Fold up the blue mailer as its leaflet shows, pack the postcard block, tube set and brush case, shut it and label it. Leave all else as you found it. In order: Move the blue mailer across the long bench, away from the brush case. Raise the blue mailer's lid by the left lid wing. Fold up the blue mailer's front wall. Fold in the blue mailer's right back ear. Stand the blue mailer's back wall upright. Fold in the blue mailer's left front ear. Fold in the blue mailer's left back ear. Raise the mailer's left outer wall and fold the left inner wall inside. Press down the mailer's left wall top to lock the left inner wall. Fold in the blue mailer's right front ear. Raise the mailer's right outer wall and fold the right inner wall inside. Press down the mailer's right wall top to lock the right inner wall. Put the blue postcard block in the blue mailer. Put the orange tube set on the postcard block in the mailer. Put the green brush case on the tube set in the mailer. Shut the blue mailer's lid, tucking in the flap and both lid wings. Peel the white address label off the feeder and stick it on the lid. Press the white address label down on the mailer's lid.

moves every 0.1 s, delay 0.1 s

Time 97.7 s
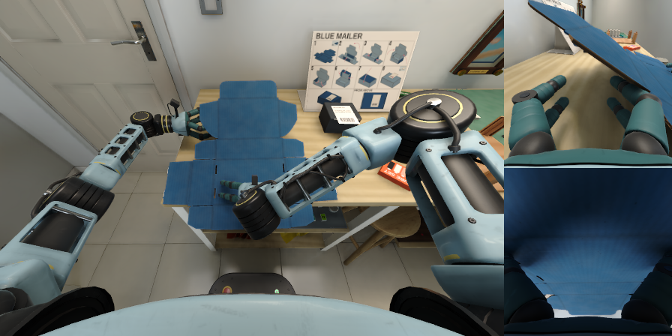C553 R499616313498574567400499498112t517402609i519598609m481593614r481405613e566547301 L461600373596515521521500402060t518538631i519462631m481462631r481538631e407584285 E500553

Rt502504504i500492507 L509469470499514509500
Rt503504503i500492507 L507473464499510509500
Rt503505504i500491507 L505478459499506508500
Rt503506505 L504483455499503506500e463496471
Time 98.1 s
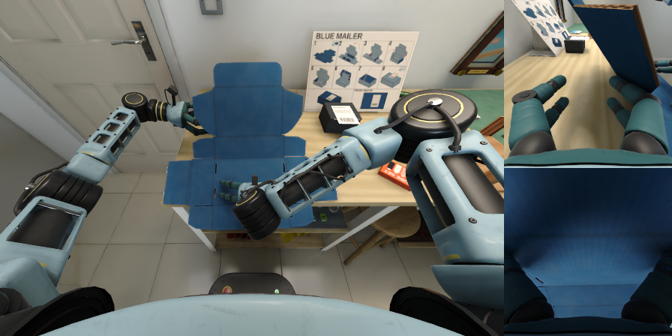C553 R499615313498574567400499498112t517403610i519597610m481593614r481405613e567547301 L463589364597525506506500400059t518537631i519462631m481462631r481538631e402579285 E500553

Rt503505504i500490507 L503488454t501502500
Ri500491507 L503493456499501502500
Rt503504502i500492506 L503497458
L503501460t500502500
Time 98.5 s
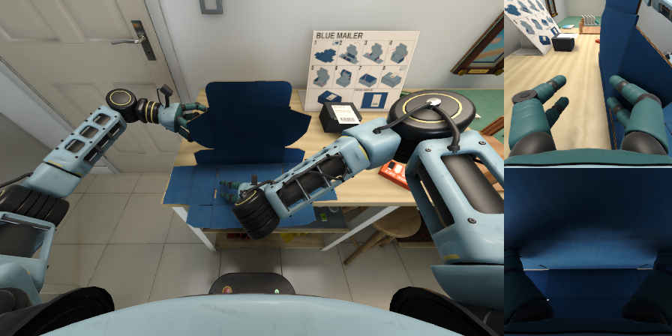C553 R499616313499574567400500498112t518407614i519593614m481593614r481405613e566547301 L464585351595530504504500400059t519537631i519462631m481462631r481538631e390578274 E500553

Rt503501500 L503505462
Rt502499499i500495504 L502508465t499500500
Rt502498498i500495503 L502509468t500499500
Rt502498498 L502511471t500499500r500504500
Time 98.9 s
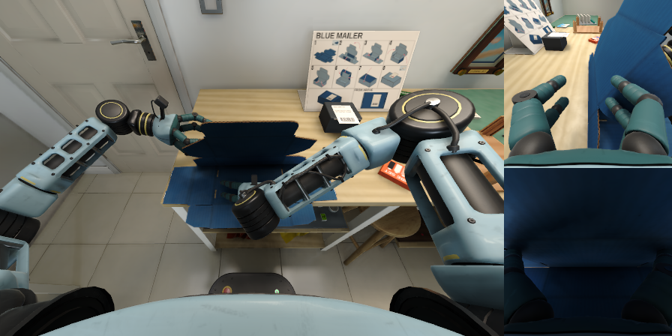C553 R499616313499574567400500499112t519409616i519593614m481593614r481405613e566547301 L465585338595531504504500400061t519539631i519462631m481462631r481535631e383577265 E500553

R502505500501499500500t502498498i500496503 L501510475500499500500r500505500
R502505499501497500500i500497502 L500507480500497500500
R502505498501495499500i500498502 L499503483500495500500r500505500
R502505496501494499500t501498498i500498501 L498501485500494500500r500506501
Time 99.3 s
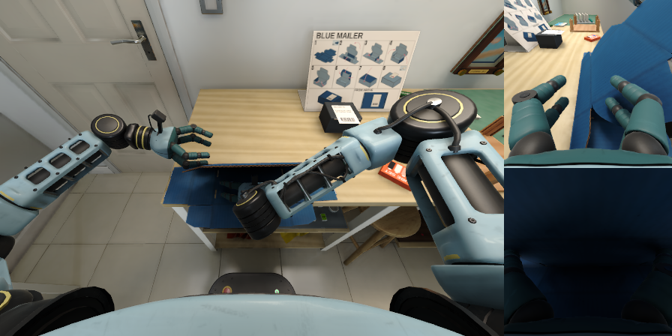C553 R499616313498574567400499497112t519407614i519592615m481593614r481405613e567547301 L465589328595531505505500400060t519539631i519462631m481462631r481535631e379576257 E500553

R502505495501493499500i500499501 L498500485500494500500r500508501
R502505495501493499500i500499501 L498500485500493500500
R502505495501492499500 L498500485500493500500r500508500
R501505495501492499500t500498498i500499501 L498500485500493500500r500508500
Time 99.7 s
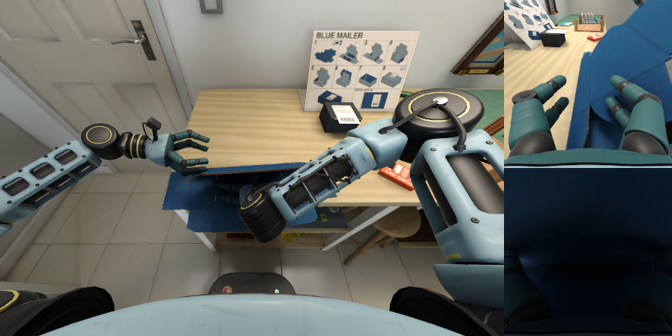C553 R499616312493574567400500491112t519406613i519593614m481593614r481405613e569547301 L464589323594531512513500401060t519538631i519462631m481462631r481536631e375571250 E500553

R501505495501492500500i500499501 L498500486500493500500r500508500
R501505496500492500500i500499501 L498500486499493500500
R501505496500493499500i500499501 L499500489
L500500492500497500500
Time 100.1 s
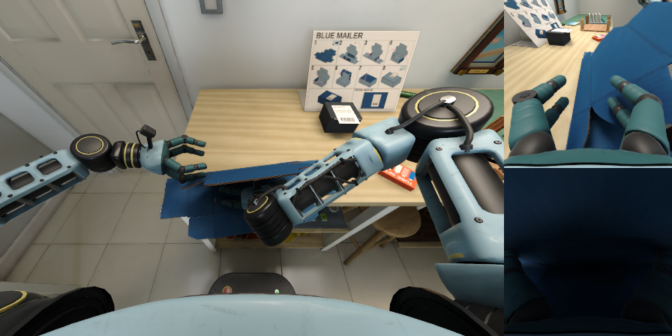C553 R498616311488573567401499484112t519405613i519594613m481593614r481405613e571546300 L463589320593531519520500402060t519538631i519462631m481462631r481539631e372563243 E500553

Ri500499501
Ri500499501
Lr500504499
Ri500499501
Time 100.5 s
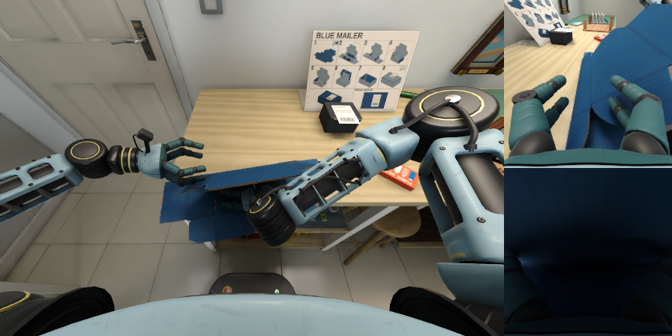C553 R498616310486574566402499480112t519405612i519594613m481593614r481405613e571545300 L462589317593530522523500403060t519538631i519462631m481462631r481540631e371560241 E500553

Lr500503499
Lr500503500
L500499501
Ri500499501 L499496510499501500500r500502500
L498493520500502500500
L497490528500503500500r500501500
L496489532500503500500r500500501
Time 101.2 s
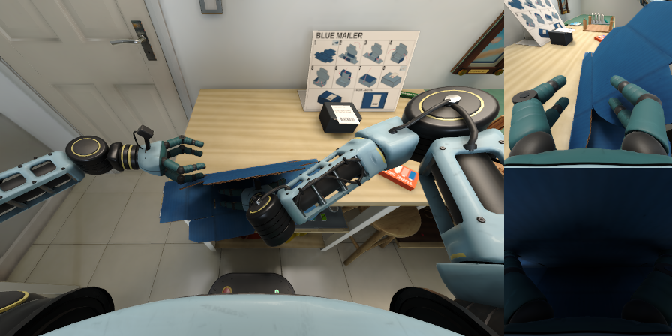C553 R498616310486574566402500480112t519405612i519594613m481593614r481405613e571545300 L462588319593530522523499403060t519538631i519462631m481462631r481541631e372563243 E500553

L494490538r500499501e514524531
L493492544
Rt500499499 L492497550r500499500
L491503554r500499500
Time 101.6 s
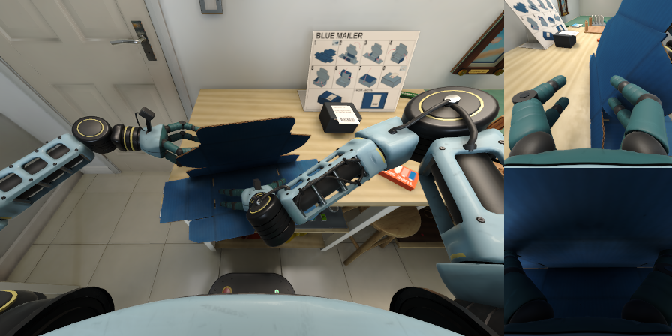C553 R498616310486574566402500480112t519405612i519595613m481593614r481405613e571546300 L459585332594530518519499402060t519538631i519462631m481462631r481540632e376572253 E500553

L491510554501499497500
L491516550502498494500
Rt501500500 L490521542502494493500
L487522533502490494500
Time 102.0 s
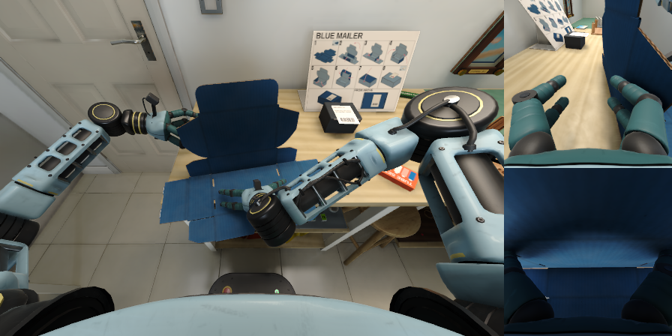C553 R498617310486574566402499480112t518405612i519595612m481593614r481405613e571546300 L456587349594527518519499402060t519538631i519462631m481462631r481539632e385579265 E500553

L473517517501489499500
Rt501501501 L457509501499489505500e483490482
L448502489498491510500e474479475
L449496480497494512500
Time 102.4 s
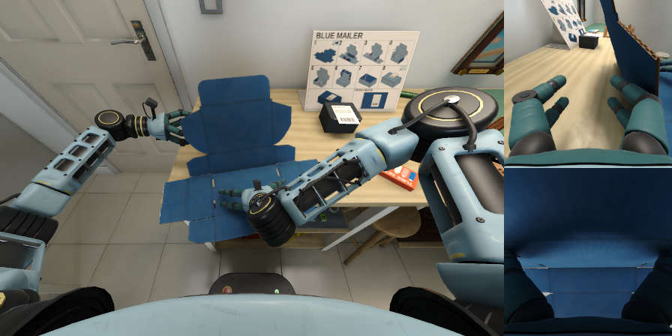C553 R498617310486574566402499480112t518405612i519595612m481593614r481405613e571546300 L448593357593524528529499404060t519538631i519462631m481462631r481539632e386582266 E500553

L462490471496499515500
Rt501502501 L476484462495503517500t500506500i500494500m500494500r500505499
L491480455495507518500t500518500i500482500m500482500r500517499
R501502499 L500479450496509519500t500523500i500475500m500475500r500524500
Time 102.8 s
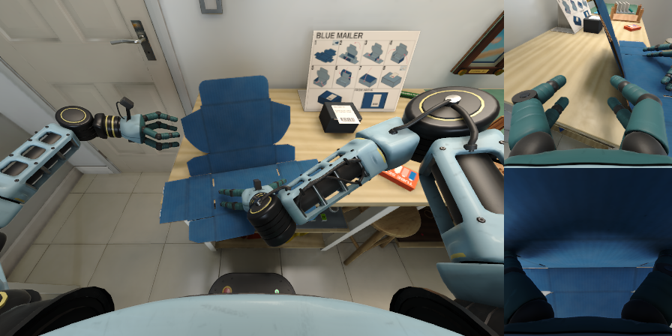C553 R498616310486574566402499480112t518405612i519595612m481593614r481405613e572545300 L434591349587539530533500405062t519540631i519461631m481461631r481540631e378572256 E500553

R499494501501499500500t502500500i500498502 L508482450499511519500t500519500r500520500
R500486503500499499500t501507505i500491507m500493505r500507505 L512485451502512520500
R505481502498495496500t500514509i500485510m500487509r500514509 L516487453504513519500
R512480499496490492500m500487508 L517488453505514519500
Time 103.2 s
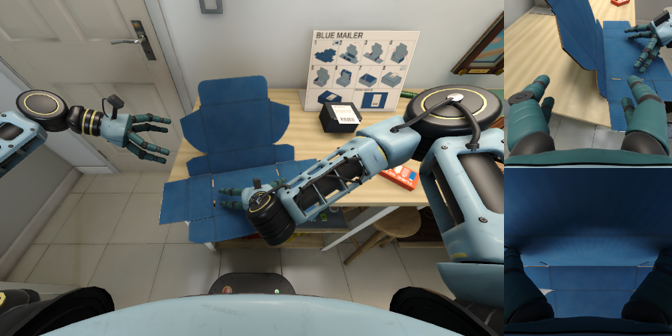C553 R498615310487574566402500480112t519409615i519593614m481592615r481407614e572544300 L435585333579558521523504403110t519564631i519437631m481437631r481563631e373562248 E500553

R517483496494486488500t499511507i500488507m500488507r500512507e522475489 L518488453505514519500
R518484495492485487500t500511507i500489507m500490506r500511507 L519490455506514518500
R518485495491484486500t500513507i500489507m500487508r500511507 L519494468506515516500
R517485495492484486500t500513505i500488507m500488507r500512507 L520498483506518513500
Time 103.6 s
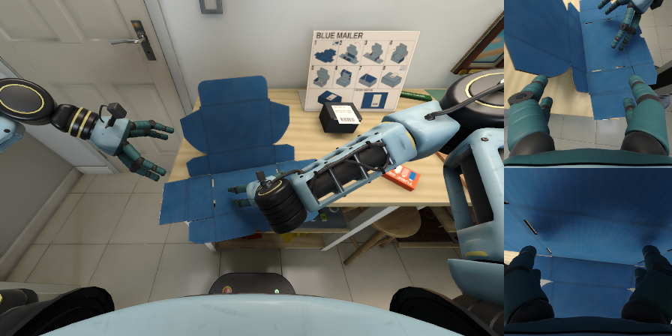C553 R502610310487578561405508469112t518423625i519579623m481579623r481420623e578537296 L439583320569571515509512401112t519564631i519436631m481436631r481564631e371555242 E500553

R516487496493483486500t500512503i500489505m500488505r500512505 L521501495506519512500
R514489497494483487500t500513501i500489503m500488502r500511503 L522503501506520511500
R512492499496482487500t500513500i500490501m500488500r500510501 L521503502506520511500
R509494500498481488500t500511500i500487501m500488500r500513501 L521503501506520511500
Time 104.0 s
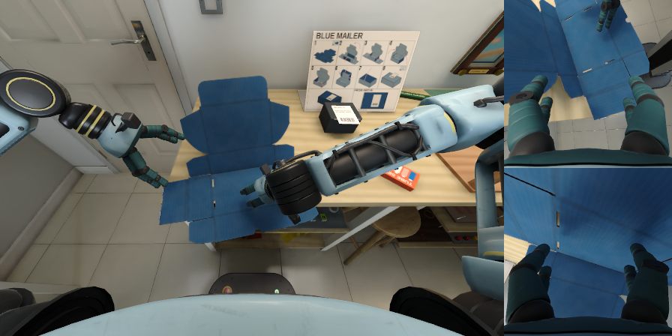C553 R508605309489586551417520448107t519441631i519565631m481563631r481436631e585532292 L446583314558581507484520403112t519564631i519436631m481436631r481564631e373561250 E500553

R507496501499480488500t500511500i500488500m500488500r500512500 L521503501507519511500
R507497501499480489500t500512500i500488500m500488500r500512500 L522504501507519510500
R506497502500480489500t500511500i500489500m500488500r500511500 L522503501507519510500
R506497501500480489500t500512500i500488500m500488500r500512500 L521503501506520510500
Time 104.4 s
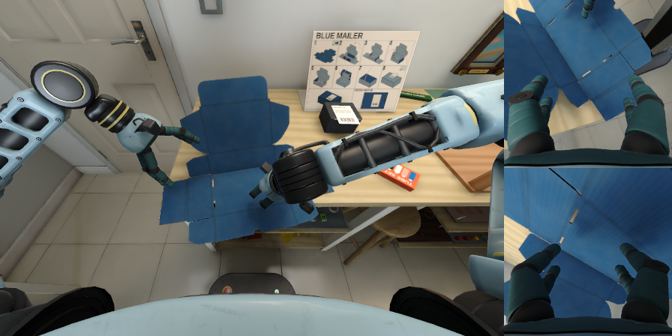C553 R510603309490588547434529431078t519456631i519551631m481549631r481449631e587529290 L452584315549587501461523411112t519564631i519436631m481436631r481564631e379567262 E500553

R506497501500479489500t500512500i500488500m500488500r500512500e504492494 L521503501506519511500
R506497501500480489500t500512500i500488500m500488500r500512500 L521503501507519511500
R506496502500480489500t500505500i500488500m500488500r500512500 L521504501507519511500
R505496501500481489500t500505500i500488500m500489500r500512500 L521504501507519510500e522497526
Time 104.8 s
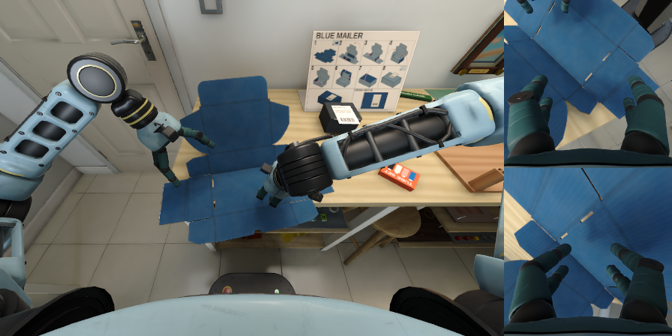C553 R512602310491589544456536418050t519471631i519537631m481535631r481463631e589527288 L459585315538593498439523424112t519564631i519436631m481436631r481564631e386569273 E500553

R504497501500486492500i500494500m500495500r500505500 L521504501507519510500e520491524
Ri500495500m500496500r500505500 L521503500507519510500e518486522
Rt500506498i500491498m500491498r500509498 L521503500507520510500e517483520
Rt500515495i500477493m500477492r500523493 L520503500506520510500e519480520
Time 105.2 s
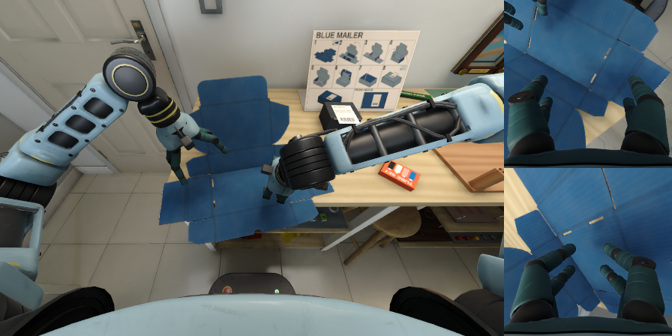C553 R513601310492590543474540412035t519476631i519528631m481526631r481472631e590525287 L465587316526597498422520441112t519564631i519436631m481436631r481564631e393566281 E500553

Rt500499500i500499500m500500501r500501500 L520503501506519510500e520481519
Rm500506502 L519504501506518510500e519481517
Rm500511503 L514502500505513507500e515486512
Ri500505501 Le507492506
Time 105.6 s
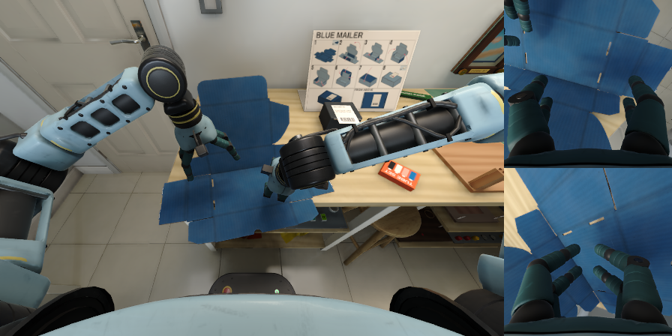C553 R513601310492590543475540412023t519479630i519519630m481518630r481481630e590525287 L472588317514599500409513461112t519564631i519436631m481436631r481564631e399560287 E500553

hold
hold
hold
hold
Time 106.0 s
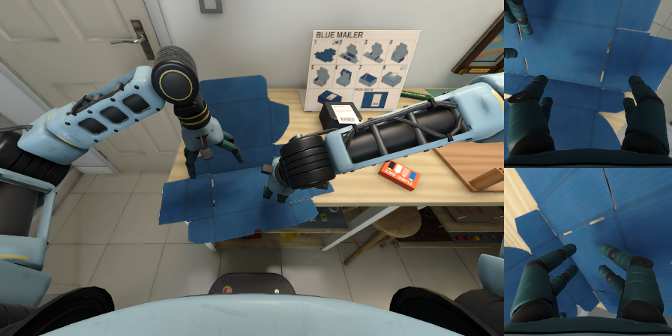C553 R513601310492590543475540412031t519476631i519524631m481524631r481476631e590525286 L473588317511599502406511467112t519564631i519436631m481436631r481564631e400558289 E500553

hold
hold
L499500499
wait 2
L500500499
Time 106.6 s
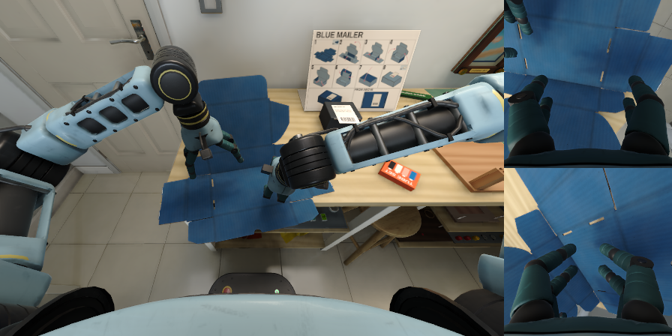C553 R513601310492590543475540412031t519476631i519524631m481524631r481476631e590525286 L473588317511599502406511467112t519564631i519436631m481436631r481564631e400558289 E500553

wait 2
B498497503
B491487512
B482474525
B475462536
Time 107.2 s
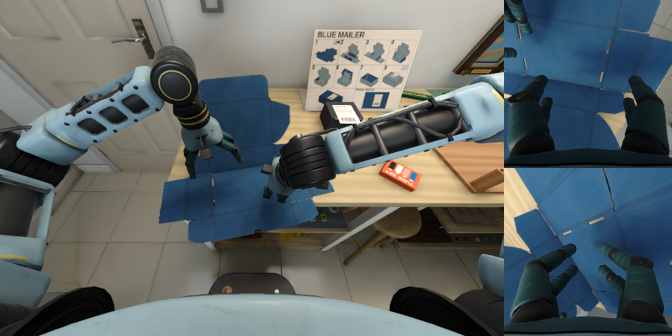C554 R514601310492590543475539412031t519476631i519524631m481524631r481476631e591525285 L474589316511599501406511467112t519564631i519436631m481436631r481564631e401558288 E500553

B471455542
B469453545
B470456543
B475463536
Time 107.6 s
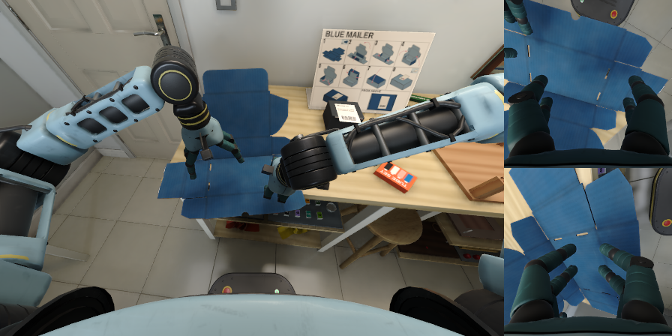C553 R513601310492590543475540412031t519476631i519524631m481524631r481476631e590525287 L473588317511599502406511467112t519564631i519436631m481436631r481564631e400558289 E500553

B483474525
B492487512
hold
hold
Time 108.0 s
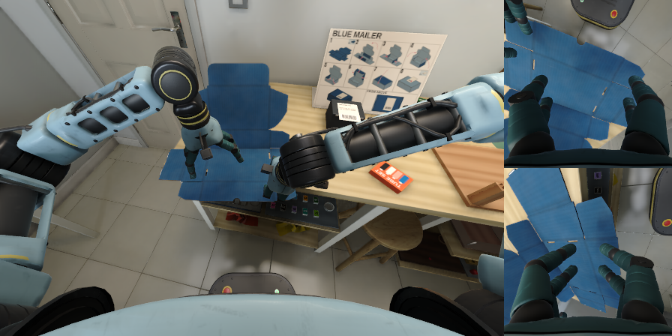C553 R513601311491590543474540412031t519476631i519524631m481524631r481476631e588525288 L473588318510599502406510467112t519564631i519436631m481436631r481564631e399558290 E500553

hold
hold
hold
hold
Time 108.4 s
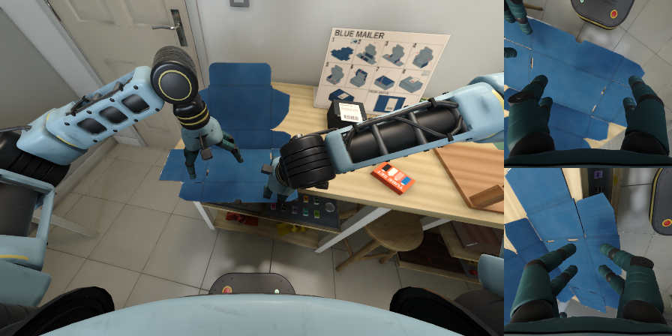C553 R513601310492590543475540412031t519476631i519524631m481524631r481476631e590525286 L473588317511599502406511467112t519564631i519436631m481436631r481564631e400558289 E500553

L500500500
hold
hold
hold
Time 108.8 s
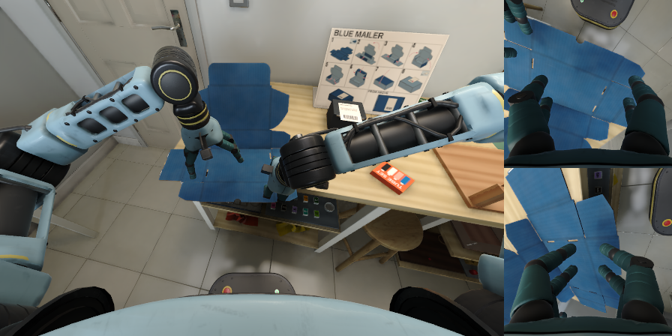C553 R513601310492590543475540412031t519476631i519524631m481524631r481476631e590525286 L473588317511599502406511467112t519564631i519436631m481436631r481564631e400558289 E500553

R489503494503497497500 L502507517501507502500
R478506489506494493500 L504515535502514505500
R469509485508492491500 L505522550503519507500
R465510483509491490500 L506525554504521507500
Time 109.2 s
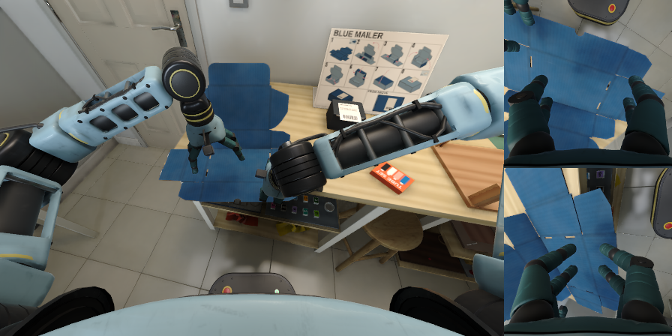C553 R509602309494589546480544413031t519476631i519524631m481524631r481476631e585525289 L474591324508600502403508475112t519564631i519436631m481436631r481564631e402558290 E500553

R465511482509491490500 L506529550504519507500
R467512482509491490500 L506534543504517506500
R472516485509492492500 L505544532503512504500
R478522490508494494500 L505550522503507502500
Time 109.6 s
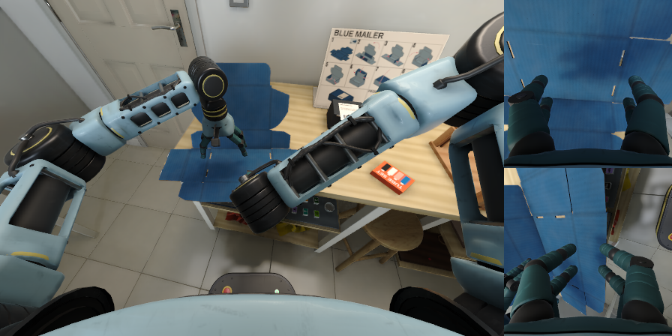C553 R498606303499584554494554416031t519476631i519524631m481524631r481476631e565523294 L476601340501600503400501496112t519564631i519436631m481436631r481564631e412560295 E500553

R486529495507496497500 L504543512
R493532499507498499500e469515504 L502530505
R501524507509499500500 L501518501e500505499
R506512513512500500500 L500513499
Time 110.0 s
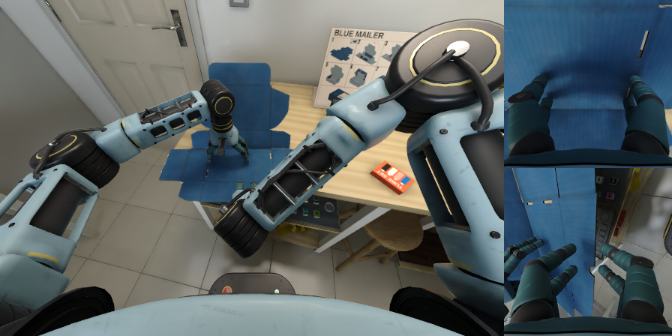C553 R494615302500579561500561421031t519476631i519524631m481524631r481476631e550527296 L477614344500600505400500500112t519564631i519436631m481436631r481564631e416565295 E500553

R509502519514500500500
R509498520514500500500 L500508499500500500500t500499500
R506495515
R504492507504500500500 Lt500498500
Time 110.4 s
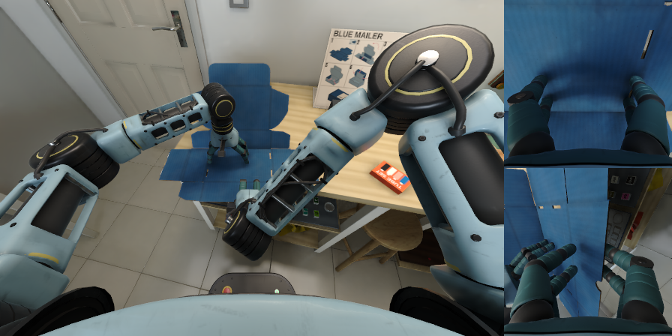C553 R496617308500569572500572431031t519476631i519524631m481524631r481476631e546528296 L477615345500600505400500500112t519565631i519435631m481436631r481564631e416565296 E500553

R503487502498500500500
R503483500494500500500 Lt500498501i500501501
R503479503489500500500i500499500
R504478505485500500500i500498500 Lt500497501
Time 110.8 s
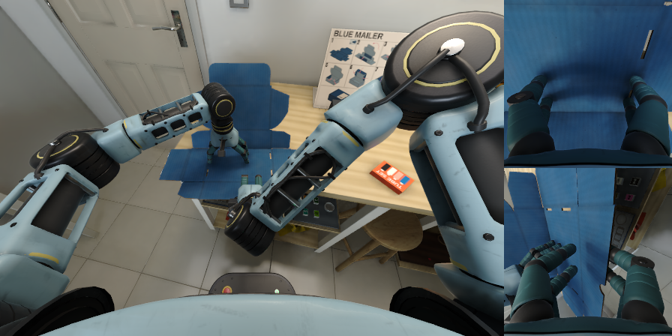C553 R497613309500570572500572430033t519476631i519525631m481525631r481476631e549526296 L477615345500600505400500500112t519565630i519435631m481436631r481564631e416565296 E500553

R504479508484500500500 Lt500497501
R505482509485500501500m500497499 Li500502501
R505484509486500501500i500495499m500496499
R506485511486500500500m500495499
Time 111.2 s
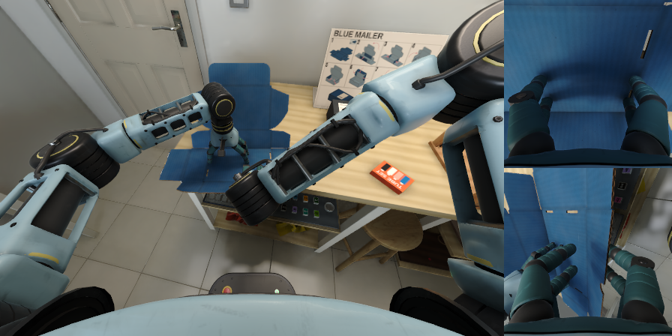C553 R498607312500581558500558419035t519476631i519527632m481527632r481476631e560522294 L477615345500600505400500500112t519565630i519435631m481436631r481564631e416565296 E500553

R510484517488500500500i500494499m500494499 Lt500497502
R514482523490500500500i500493498m500493499
R518484529
R518487532i500492498m500492498 Li500504502
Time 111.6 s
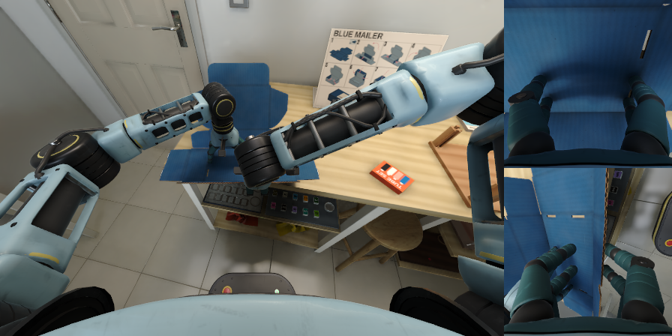C553 R501602317500588547500547412034t519476631i519526631m481527632r481476631e569522293 L477615345500600505400500500112t519564631i519435631m481436631r481564631e416565296 E500553

R517493533501500500500 Lt499497501
R514499533
R510504530503500499500m500494499e505505501
R506507525e499504502
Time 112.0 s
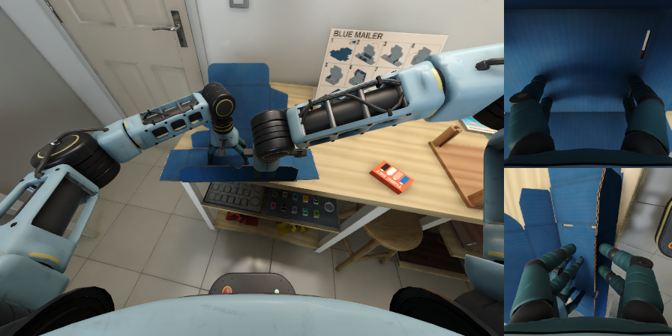C553 R506600327500589546500546411030t519476631i519523631m481523631r481476631e576523292 L477615345500600505400500499112t518564631i519435631m481436631r481564631e416565297 E500553

R503507519 Li500505501
R501506513502500500500
R500505508i500499500
Lt500496501i500505502
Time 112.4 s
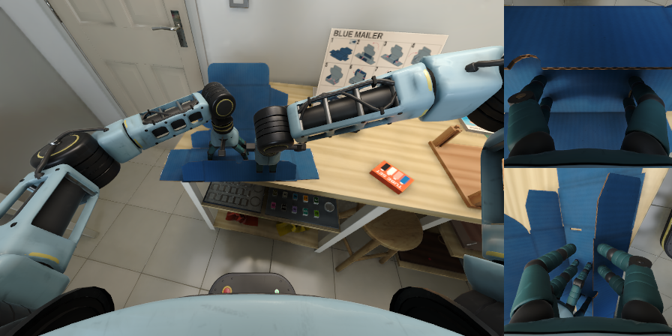C553 R507601333500588548500548412028t519476631i519521630m481523631r481476631e576524292 L477615345500600505400500499112t518565631i519435631m481436631r481564631e416565297 E500553

R500502502i500500501m500497500
Ri500501501 Li500506502
Ri500502501
hold
Ri500502500
Ri500503500m500498499
Li500507503
Rm500498500 Lt500495502
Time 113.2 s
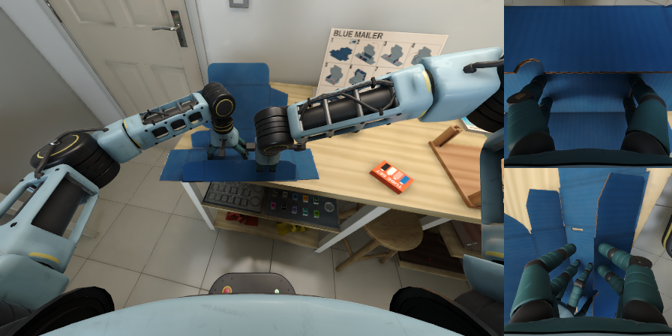C553 R507602333499587548500548413031t519476631i519523631m481523631r481476631e576524293 L477615345500600505400500500112t518565631i519435630m481436631r481564631e416565296 E500553

R501494494m500498500
R504482481498500500500 Li500508503
R506474473496502502500t500511500i500488500m500488500r500512500
R508475472494506505500m500491500
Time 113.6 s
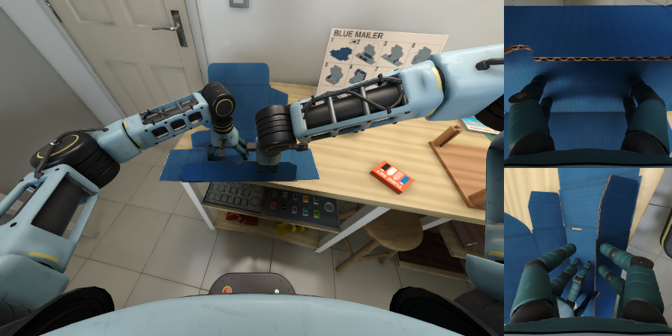C553 R508598330499588548500548412031t519477631i519524631m481523631r481476631e577523291 L477615345500600505400500500112t519564631i519435631m481436631r481564631e416565296 E500553

R509483477492510508500t500510500i500489500m500501500r500511500
R510492483490514510500t500506498i500491497m500489497r500510497 Lm500501501
R510498486489516512500t500506498i500490496m500486496r500510496 Li500509503
R511501488489518513500t500501500i500499500m500496500r500501500e521506492
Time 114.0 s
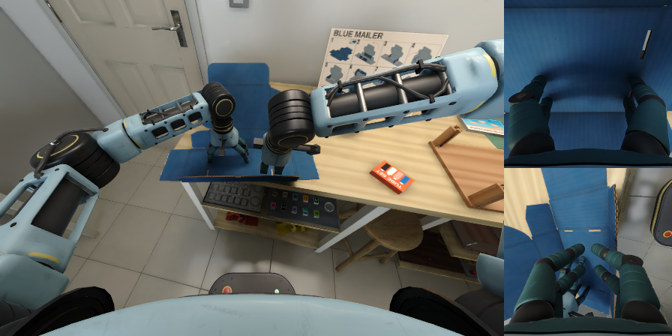C553 R511593323496592540486539409005t519489630i519511630m481514630r481490630e584521288 L477615345500600505400500500112t519565631i519435631m481436631r481564631e416565296 E500553

R511502488489518513500t500502500i500497499m500497499r500503499
R511501488490518513500t500510496i500485493m500487493r500515493 Lt500494502
R511501488490518513500t500502499i500497499m500496499r500503499
R510501489489518513500t500496502i500506503m500504503r500494503 Li500509503
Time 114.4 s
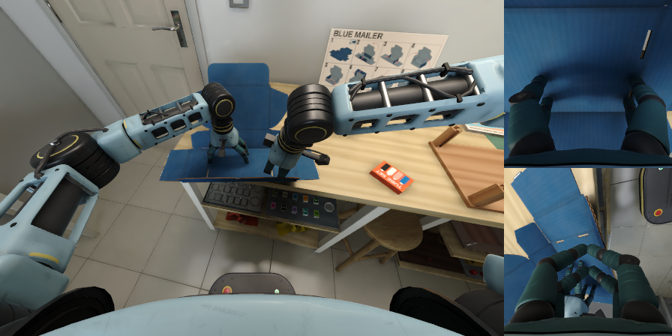C553 R514594319489595530462524411000t519493629i519505628m481507628r481495628e591524285 L477615345500600505400500500112t519565631i519435631m481436632r481564631e416565296 E500553

R510502489489518514500t500496502i500506503r500494503 Lr500499500
R510502489489518514500 Li500510503
R511502489490517513500 Lm500500499
R511501488490517513500
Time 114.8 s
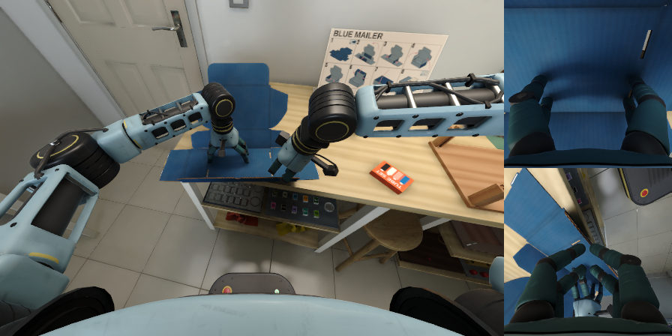C553 R518594315479595522442506419005t519489631i519510631m481511631r481490631e600528281 L476615345500600505400500500112t519565631i519435631m481436632r481564631e416565296 E500553

R511501489489517513500 Lt500494503
R510501488489518513500
R510501491489518513500
R511501495489518512500 Lt500493502
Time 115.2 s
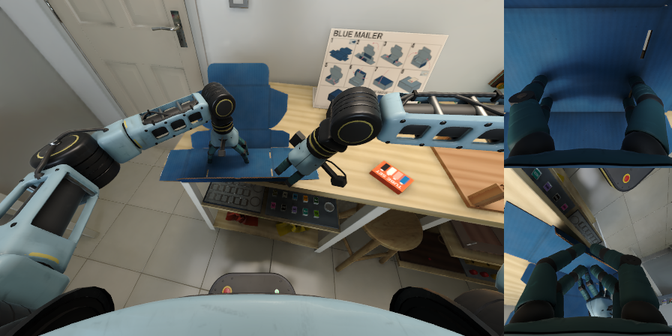C553 R521594311469594516428487432005t519489631i519511631m481511632r481489631e607533275 L476615345500600505400500500112t519565631i519436631m481436631r481564631e415565296 E500553

R512501503488518512500e515511483 Lr500501500
R514500511488518511500
R514500516487518510500 Lt500493502
R515499519487518509500 Li500510502
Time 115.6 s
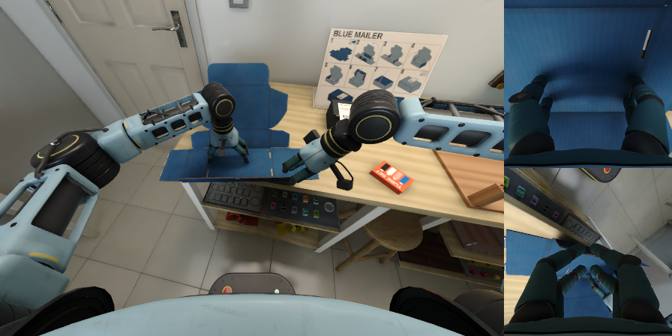C553 R525595312459591511419469451005t519489631i519511631m481511632r481489631e613537269 L476615345500600505400500500112t519565631i519435631m481436631r481565631e416565296 E500553

R515499520487519509500 Lr500499500
R515499520487519509500
R515499520487519509500 Lt500492502i500511503
R515499520487518509500
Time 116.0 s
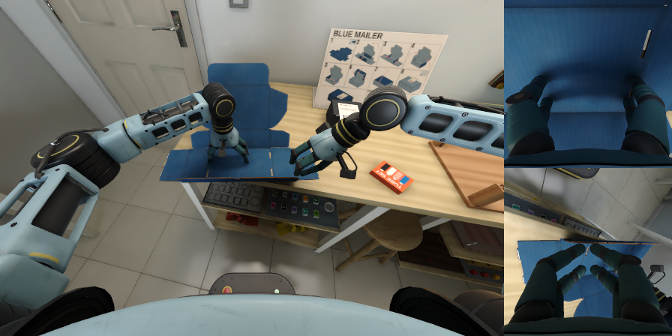C553 R530594319451587507415454475005t519489631i519511631m481511632r481489631e615540267 L476615345500600505400500500112t519565631i519436630m481436631r481564631e416565296 E500553

R515500522488518510500 Li500511504m500500501
R515501525489518511500
R515504531491517512500
R515508540495516515500
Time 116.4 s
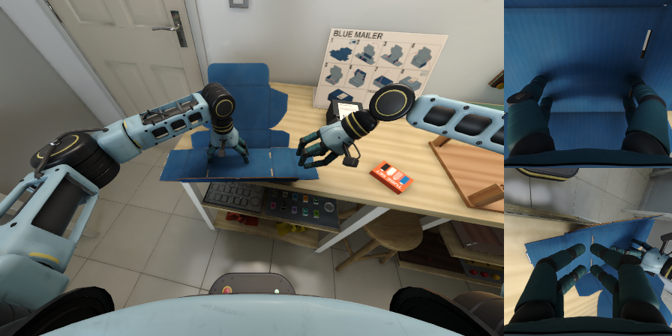C553 R535594325444583506417444496005t519489631i519511631m481511632r481489631e617543266 L476615345500600505400500500112t519564631i519435630m481436631r481564631e415565296 E500553

R515511549499515517500e497511508
R515514555502514519500
R514517559504513519500 Lt500492503
R511519560505513518500 Li500512504
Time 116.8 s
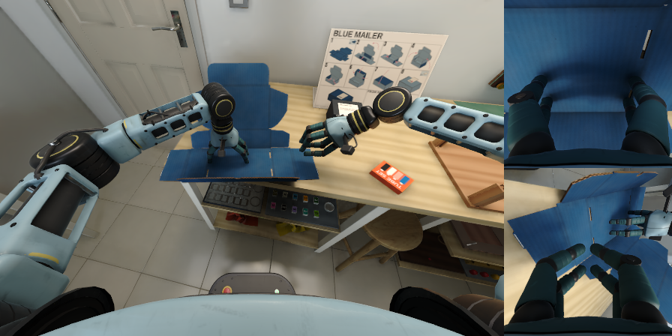C553 R540597342429569514432428514005t519489631i519511631m481511632r481489631e616547268 L476615345500600505400500500112t519564631i519435631m481436631r481564631e415565296 E500553

R505522560505512517500
R497526559506510515500e476539530
R488528556506508513500e470547530
R478529550505506510500e463549531 Lm500500499
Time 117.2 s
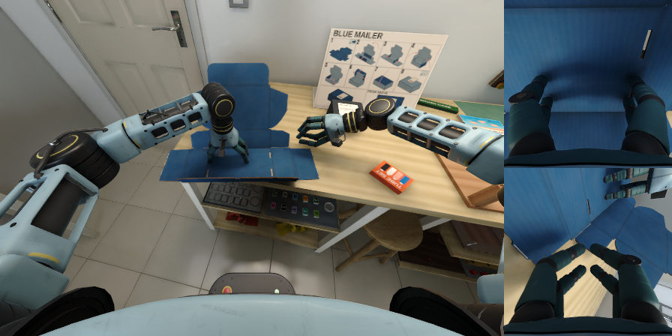C553 R541604362420554526449416517005t519489631i519511631m481511632r481489631e610555276 L476615345500600505400500500112t519564631i519436631m481436632r481564631e415565296 E500553

R472524536503505507500e466541525
R471516516502503503500e479526513
R478505495500499500500e495511501
R489494477500494497500e509497493
